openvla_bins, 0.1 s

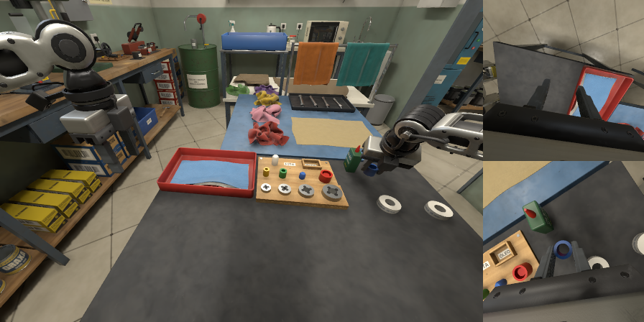R 394 22 552, 17 46 87, 91 27 -32, 31. L -252 -6 397, 1 78 63, 10 -63 77, 50. Base. Head 0 39. Camera 439, 0 -78 -63

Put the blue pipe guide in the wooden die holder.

112 127 129 128 122 123 0 128 128 128 128 128 128 117 128 128 128 128 128
